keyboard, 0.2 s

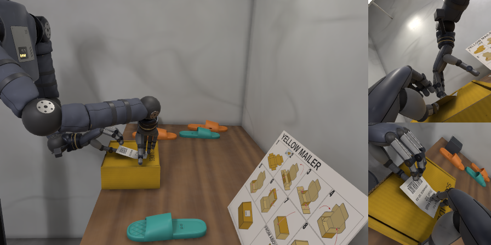R -137 425 1023, -6 100 -8, -11 7 99, 96, tips 15 -12 123, 21 105 124, 6 112 125, -12 106 122, -28 104 102. L -229 408 1072, 88 47 6, -47 88 -3, 21, tips 14 -27 125, 20 -63 125, 4 -63 125, -12 -63 121, -27 -65 110. Base. Camera 529, 1 28 96, 100 -4 0

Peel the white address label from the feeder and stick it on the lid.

R> a5 r9 s1 middle -1 1 0 L> a20 r6 w1 z16 thumb 0 12 -1 index 1 -12 1 middle 0 -11 0 ring 0 -9 0 little 0 -10 0
